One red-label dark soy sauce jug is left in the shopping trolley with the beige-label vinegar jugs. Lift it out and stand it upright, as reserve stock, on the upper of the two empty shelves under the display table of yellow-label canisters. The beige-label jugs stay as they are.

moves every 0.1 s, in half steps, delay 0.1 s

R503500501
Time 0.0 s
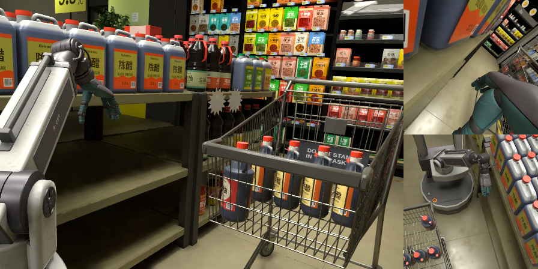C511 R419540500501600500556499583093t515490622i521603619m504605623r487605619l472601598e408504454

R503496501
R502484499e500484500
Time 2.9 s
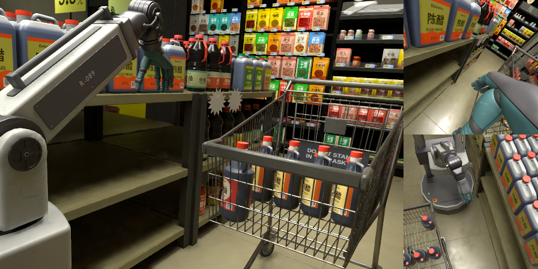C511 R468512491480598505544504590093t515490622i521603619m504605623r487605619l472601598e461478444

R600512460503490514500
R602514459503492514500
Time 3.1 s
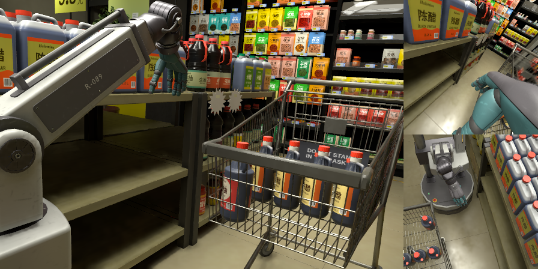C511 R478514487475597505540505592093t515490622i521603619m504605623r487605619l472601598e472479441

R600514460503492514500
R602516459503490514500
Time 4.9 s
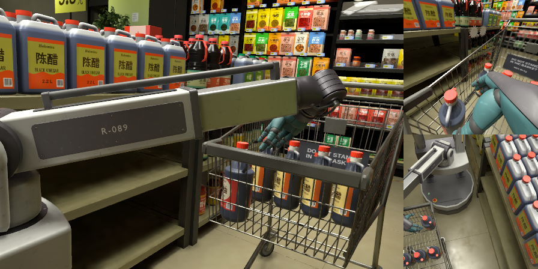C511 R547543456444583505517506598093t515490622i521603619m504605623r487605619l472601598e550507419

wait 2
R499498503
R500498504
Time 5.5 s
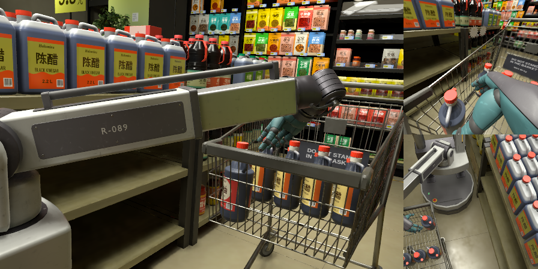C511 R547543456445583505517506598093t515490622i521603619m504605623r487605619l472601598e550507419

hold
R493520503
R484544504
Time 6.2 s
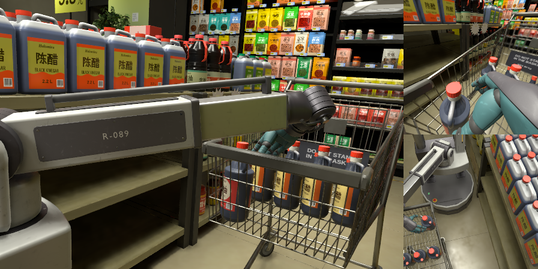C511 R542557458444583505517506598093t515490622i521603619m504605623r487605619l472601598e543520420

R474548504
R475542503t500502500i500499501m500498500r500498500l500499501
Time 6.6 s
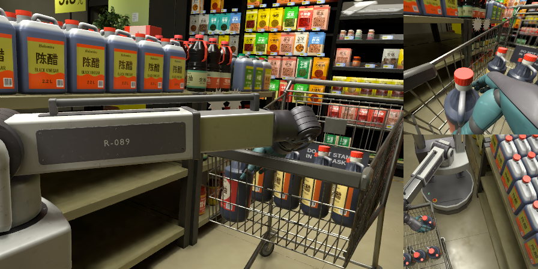C511 R536568458444583505517506598093t515492622i521602620m504603623r488603620l472600599e538528421

R490516502t500505500i500497501m500495500r500496500l500497502
R496506501t500505500m500495500r500496500l500497502
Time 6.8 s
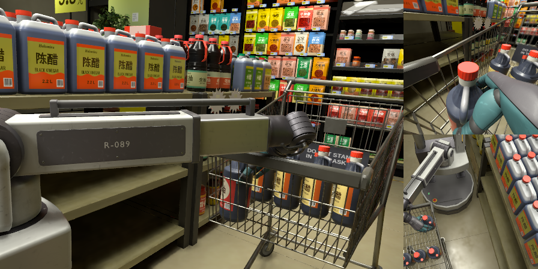C511 R534569458444583505517506598090t515495622i521600620m504601623r488601620l472599600e537529420

Rt500505500m500495500r500495500l500496502
Rt500505500i500502499m500495500
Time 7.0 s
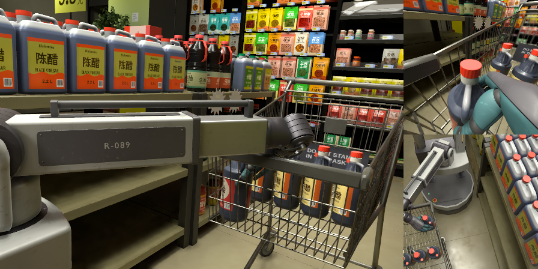C511 R534570459444583505517506598086t515498622i521600620m504598623r488598620l472597601e536529421

Rt500505500m500495500r500496500l501496502
Rt500502500m500495500r500496500l501496502
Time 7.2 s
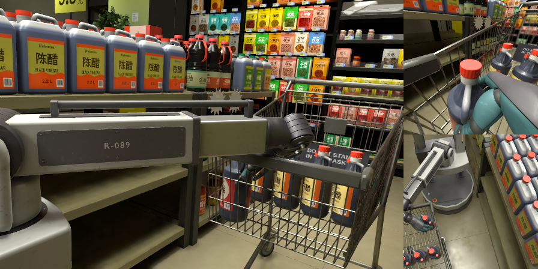C511 R534570459445583505517506598083t515500622i521601620m504595623r488595620l472595602e536529420

Rt500499500m500495500r500496500l500496502
Rm500495500r500496500l500496502
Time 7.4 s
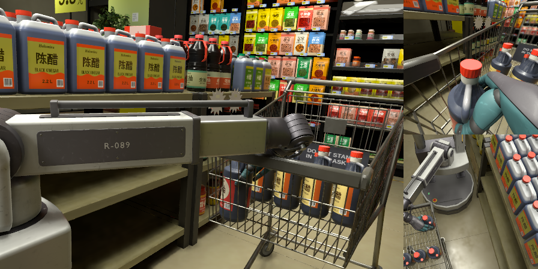C511 R534570459445583505517506598081t515501622i521602620m504592623r488593620l472592603e536529420

R503498501t500507500i500497501m500499500r500499500l500501500
R505484502t501524499i500489503m500495500r500501500
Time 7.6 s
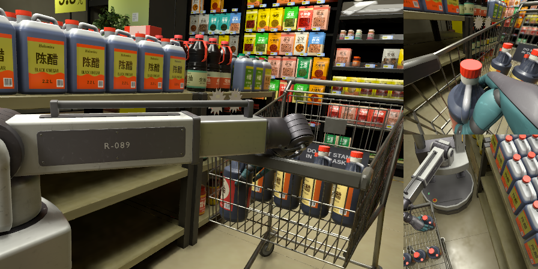C511 R534570459445583505517506598081t515499622i521602620m504590623r488591620l472589604e537529421

R511466500t502538495i499481503m500491499
R526446494t503540494i499480503m500486499
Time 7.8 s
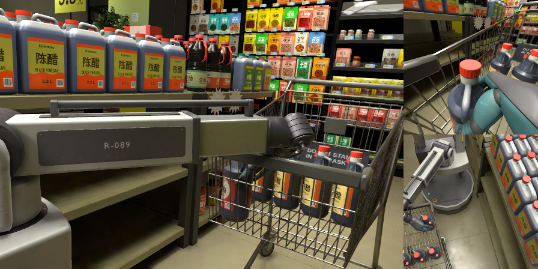C511 R535568459445583505517506598077t514503622i521599621m504591623r488591620l472591603e537526421

R538430491t504540492i499481502m500484498
R536410492t504542490i500482502m500480497r500496500l500497501
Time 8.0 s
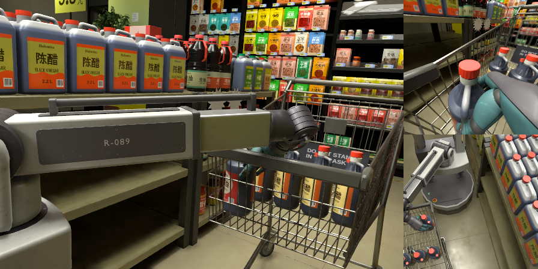C511 R539559458445583505517506598071t514506622i521594622m504590623r488592620l472592603e541520420

R526398494i500482502r500494500l500495502
R514390497
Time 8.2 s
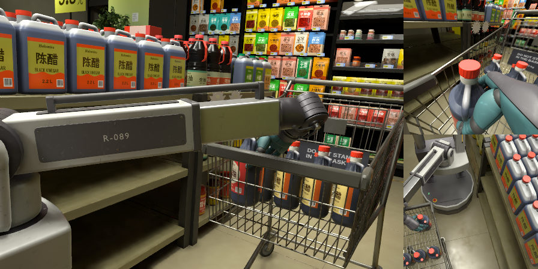C511 R541551457445583505517506598069t515508622i521594622m504590623r488590620l472590604e544511419

R504388500
R497388503r500495500
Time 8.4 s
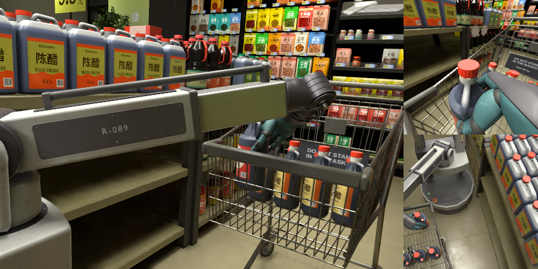C511 R543539457445583505518506598068t515508623i521593622m503589622r488588620l472587605e545501419

R492388507
R485394510
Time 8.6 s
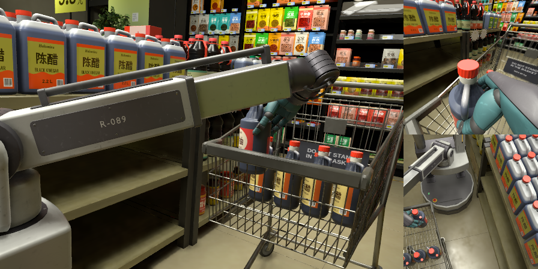C511 R542527457445583505518506598068t515508623i521592622m503588622r487587620l472587605e545490420

R479402513500498500500
R476420516
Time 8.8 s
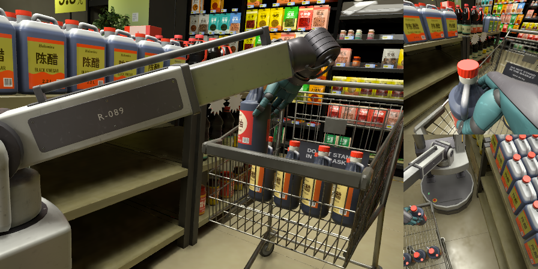C511 R540516458445583505517506598067t515508623i521592622m503588622r487586620l472587605e543481421

R474444517
R483472511
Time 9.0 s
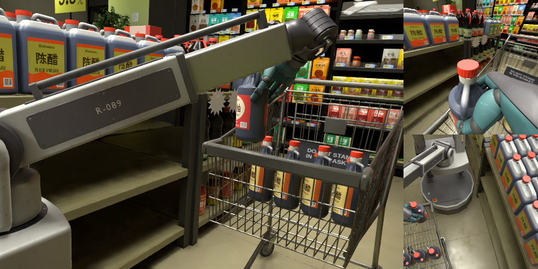C511 R538508460445584504517506598067t515508623i521592622m503588622r487586620l472587605e541475423

hold
hold
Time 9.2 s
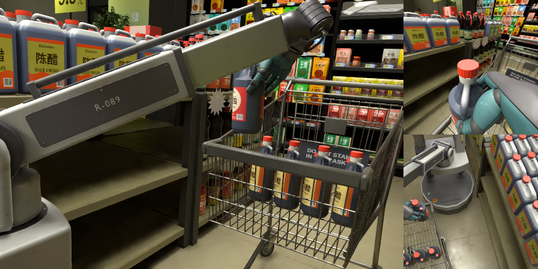C511 R536506461445583504517506598067t515508623i521592622m503588622r487586620l472587605e540475423

hold
hold
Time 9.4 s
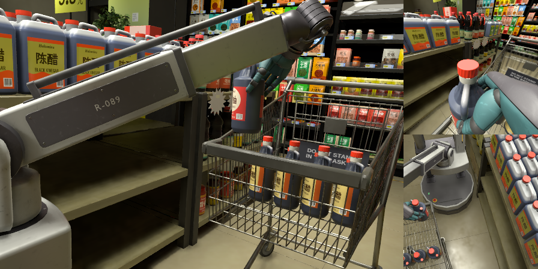C511 R536506460445583504517506598067t515508623i521592622m503588622r487586620l472587605e540475423

R487486510
R470474521
R447472534
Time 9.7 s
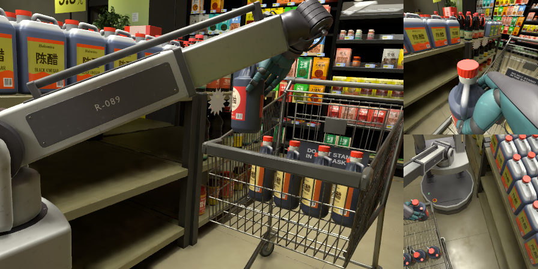C511 R534504462445583504517506598067t515508623i521592622m503588622r487586620l472587605e538472425

R431480547
R420494558t502540489i500485501m501483498r500496500
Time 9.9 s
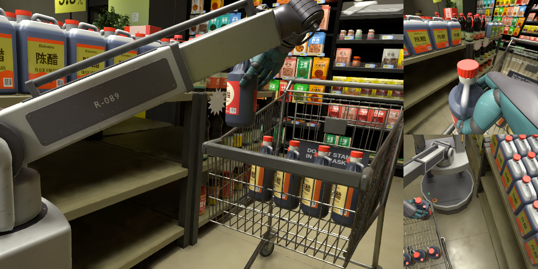C511 R526501467445583504517506598067t515508623i521592622m503588622r487586620l472587605e531471429

R416508564502500499500
R420528564
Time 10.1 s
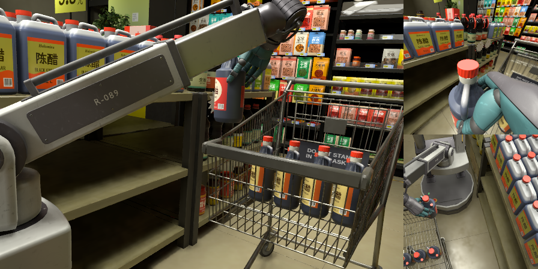C511 R519501472445584504517506598067t515508623i521592622m504588623r487586620l472587605e523472434

R424542563
R429556561
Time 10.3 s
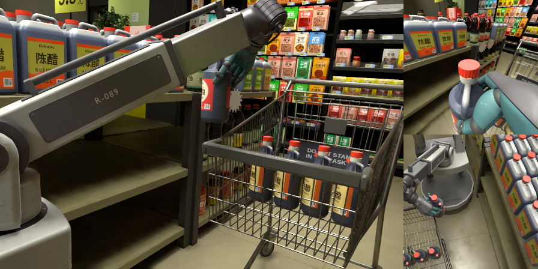C511 R511505479446584505517505598067t515508623i521592622m504589623r487586620l472587605e515476439

R433564559
R437568558502500499500
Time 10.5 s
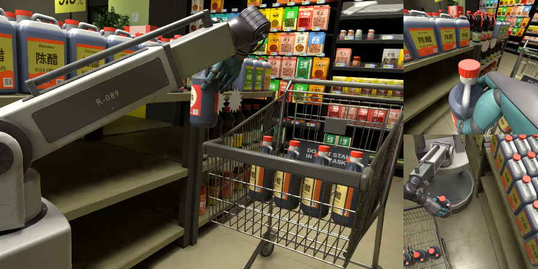C511 R503511485445584505517505598067t515508623i521592622m504589623r487586620l472587605e508482444

R436570556
R437572553502500499500
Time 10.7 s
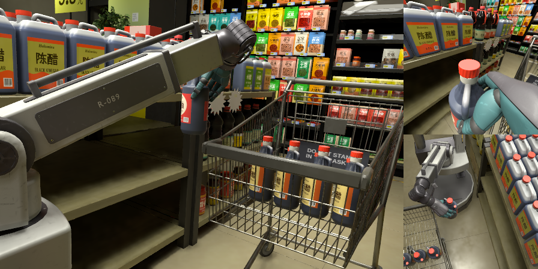C511 R496518492446584505516505599067t515508623i521592622m504589623r487586620l472587605e502488448

R439572552
R439572552
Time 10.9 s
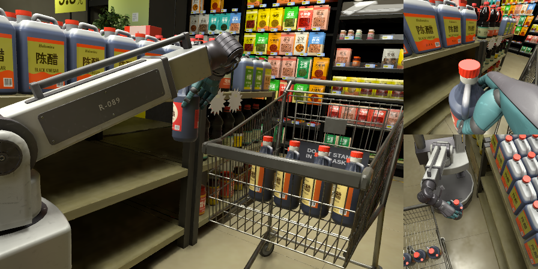C511 R489526497446584505516504599067t515508623i521592622m504589623r487586620l472587605e496495452

R439574552502500499500
R437572551
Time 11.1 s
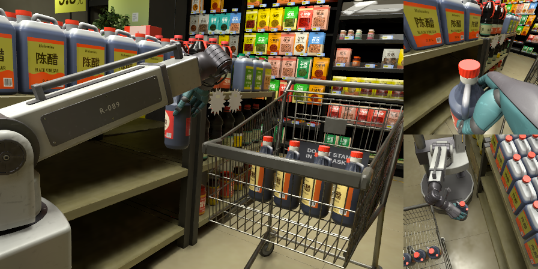C511 R482534503446584505516504599067t515508623i521592622m504589623r487586620l472587605e490502457

R434570550t501539490m501481498r501495500
R432566551
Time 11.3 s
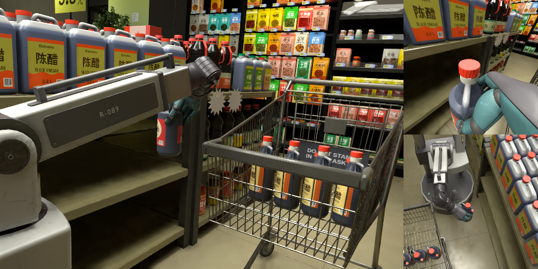C511 R474543510446584505516504599067t515508623i521592622m504589623r487586620l472587605e484508461

R430566552501500497500
R428562552
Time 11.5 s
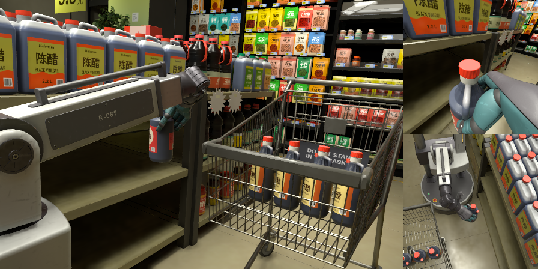C511 R466550515447584505515504599067t514508623i521592622m504589623r487586620l472587605e477514465

R426558553502502499500
R424556552
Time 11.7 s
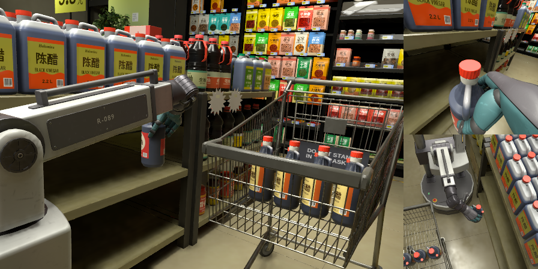C511 R460555520447585505516503599067t514508623i521592622m504589623r487586620l472587605e470519469

R424558552
R425556554502500499500
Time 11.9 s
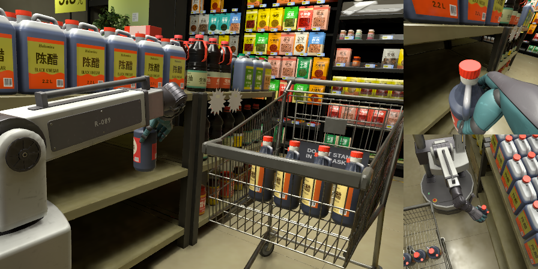C511 R451561525447585506516503599067t514508623i521592622m504589623r487586620l472587605e463524473

R425556556
R425554556
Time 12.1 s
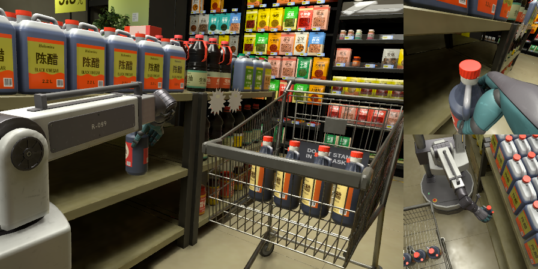C511 R441569532447585506516503599067t514508623i521592622m505589623r487586620l472587605e457529478

R424552556
R421550555
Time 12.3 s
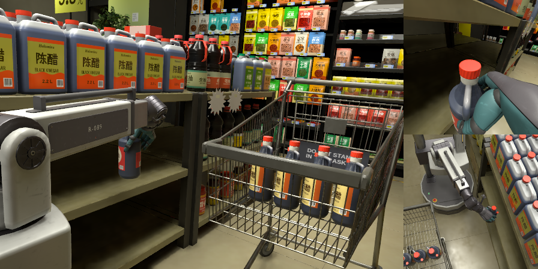C511 R435573537447585506516503599067t514508623i521592622m505589623r487586620l472587605e450533484

R419546556t503539490i499486502
R420538558
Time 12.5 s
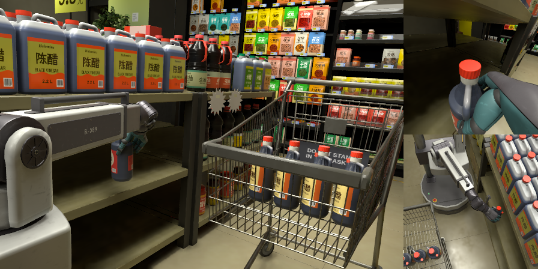C511 R426578543447585506516502599067t514508623i521592622m505589623r487586620l472587605e443538489

R422532557
R429524550
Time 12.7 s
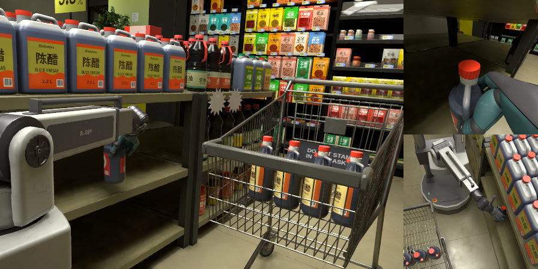C511 R418582549447585506516502599068t514507623i521593622m504588623r487585620l472587605e436540495

R440518543t504540489i499486502m500483498r500498500
R455518533
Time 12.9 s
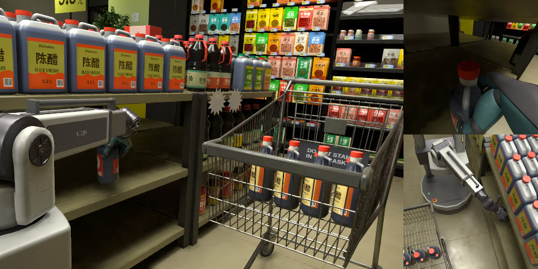C511 R410585554447585506516502599068t514507623i521593622m504588623r487585620l472587605e430542499

R467520524
R481520516
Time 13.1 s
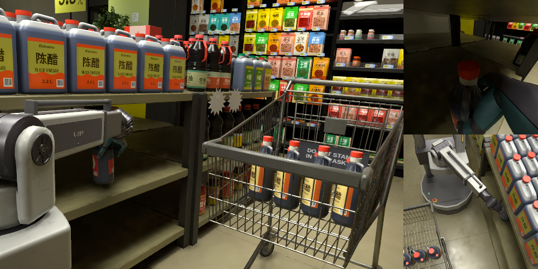C511 R406587557447585506516502599068t514507623i521593622m504588623r487585620l472587605e427544502

R487518512
R493518505
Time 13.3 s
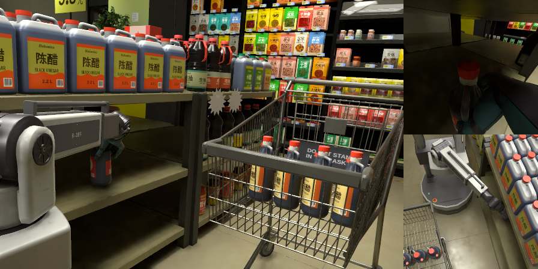C511 R403590559447585507516502599068t514507623i521593622m504588623r487585620l472587605e426546503

R497518503
R501518502
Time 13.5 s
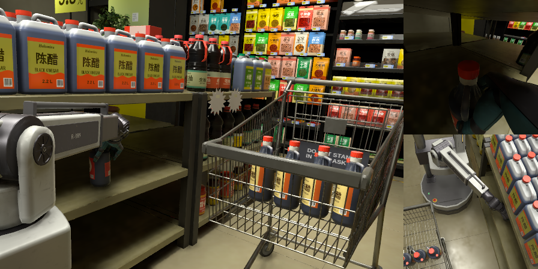C511 R403592559447585507516502599068t514507623i520593622m504588623r487585620l472587605e425548503

R503516501
hold
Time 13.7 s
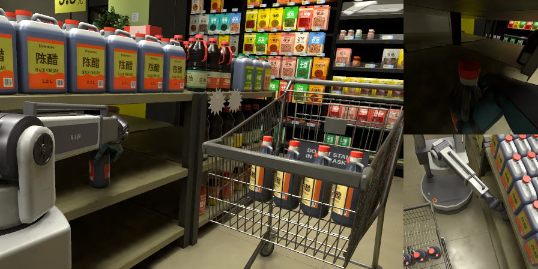C511 R403593560447585507516502599068t516507623i520593622m504587623r487585620l472587605e425549503

Rt501541489i500487502r501501500
R500510500
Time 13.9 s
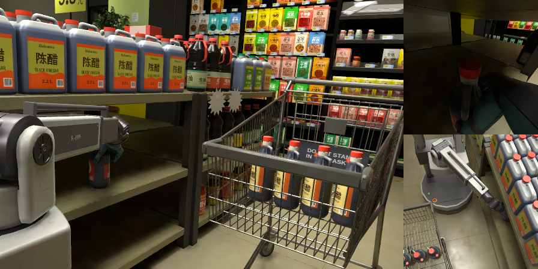C511 R403593560447585507516502599068t516507623i521593622m505587623r488586620l472587605e425549504

hold
Rt500531494i500491501m499488499r500498500
R499508498t500511500i500497501m500496500r500499500
R499504498t500499500i499500500m500501500r499500500
R500502500i499500500r500501500l500501500
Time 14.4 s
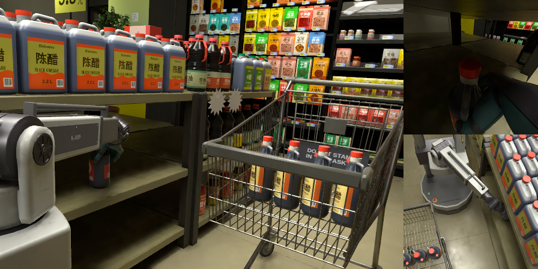C511 R403593560447585507516502599071t517505623i521594622m505589623r488585620l472587605e425549503

R500500500t499501500m500501500r500502500
Rt499501500i500501500r500502500l500502499
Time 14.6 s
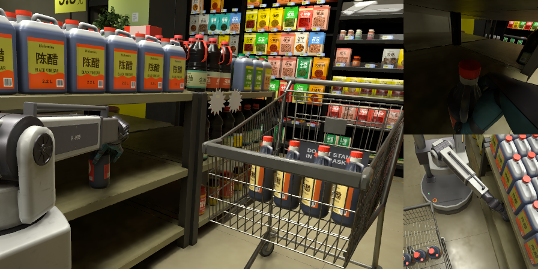C511 R403593560447585507516502599075t517502623i521595621m505590623r488586620l472587605e425549503

Rt499500500i500502500m500503500r500504500l500503499
Rt499496500i501505499m500507500r500508500l500507497
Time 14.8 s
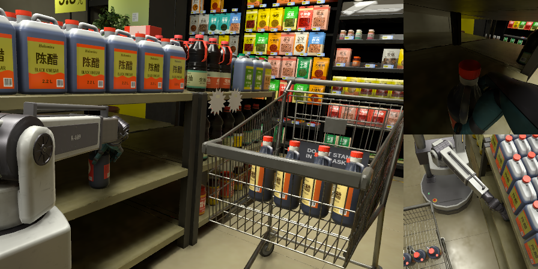C511 R403593560447585507516502599077t516502623i521597621m505591623r488588620l472589604e425549503

Rt499492499i501508497m499511499r500509500l500508497
Rt499489498i501508497m499511499r500512500l500508496
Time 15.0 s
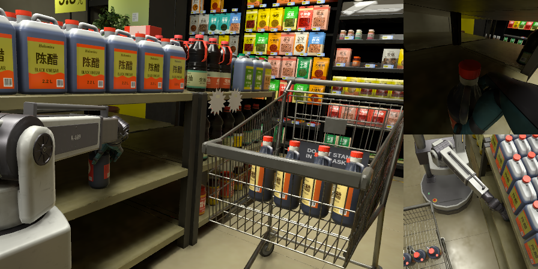C511 R403593560447585507516502599085t516498623i521601620m505596623r488594620l472594602e425549503

R502498499t499491499i500505498m499509499r500512500l500507496
Ri499500500m500505500l500506497
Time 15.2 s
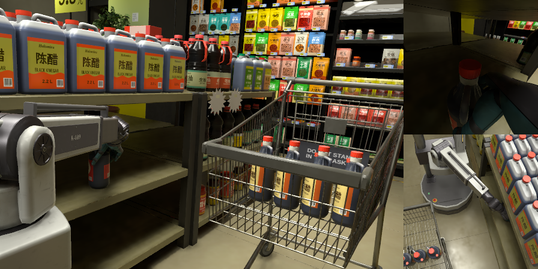C511 R403593559447585507516502599093t515491621i522605618m504603622r488602620l472598600e425549503

Rt500499501i500498501
R513498499
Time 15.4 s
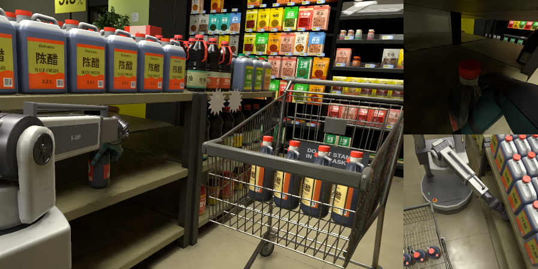C511 R403593559447585507516502599093t515489622i521604619m504605623r488606620l472601599e425549503

R527494498
R545490495
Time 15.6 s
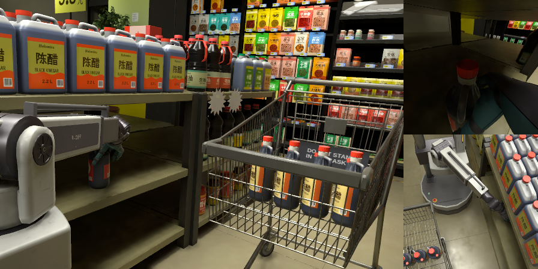C511 R405592559447585507516502599093t515490622i522603619m504605623r488606620l472602598e427548503

R561486491
R579484483
